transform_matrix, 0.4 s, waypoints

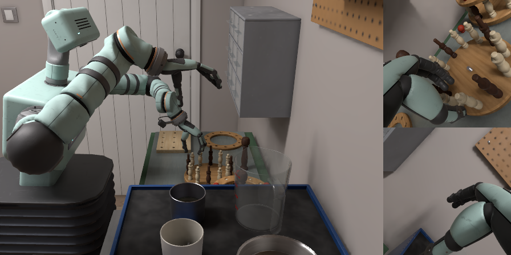R 496 -236 444, 42 8 -90, 88 17 43, 81, tips 13 -10 103, 18 89 104, 3 90 105. L 482 136 107, 0 0 -100, -98 19 0, 36, tips 13 -15 104, 20 -64 105, 6 -64 106. Base. Camera 484 -1071 710, -1 92 -39, 100 1 0
right matrix: -0.191 0.885 0.425 0.496 0.982 0.171 0.084 -0.236 0.001 0.433 -0.901 0.444; gripper: 0.081; thumb: 0.013 -0.010 0.103; index: 0.018 0.089 0.104; middle: 0.003 0.090 0.105
left matrix: -0.189 -0.982 -0.003 0.482 -0.982 0.189 0.000 0.136 0.001 0.003 -1.000 0.107; gripper: 0.036; thumb: 0.013 -0.015 0.104; index: 0.020 -0.064 0.105; middle: 0.006 -0.064 0.106
base: 0.000 0.000 0.000

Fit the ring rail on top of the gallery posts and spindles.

left matrix: -0.187 -0.982 -0.006 0.497 -0.982 0.187 -0.001 0.214 0.002 0.006 -1.000 0.116; gripper: 0.044; thumb: 0.012 -0.011 0.104; index: 0.020 -0.067 0.105; middle: 0.006 -0.068 0.105
